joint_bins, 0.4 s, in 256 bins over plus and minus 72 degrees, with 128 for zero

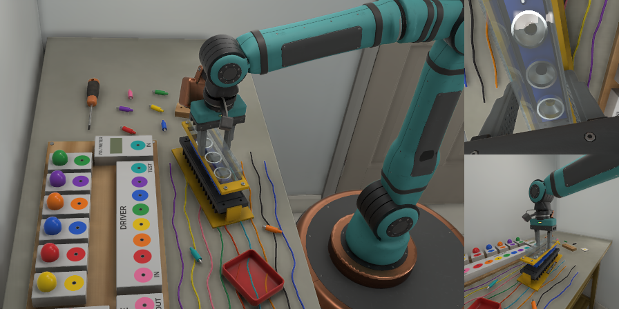R joints -9 -6 106 0 79 84, 591 88 113, 0 0 -100, 96 27 0, 50. Camera 772 1084 971, -17 -74 -65, -99 13 10

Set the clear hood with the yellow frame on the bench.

128 128 127 128 129 128 97
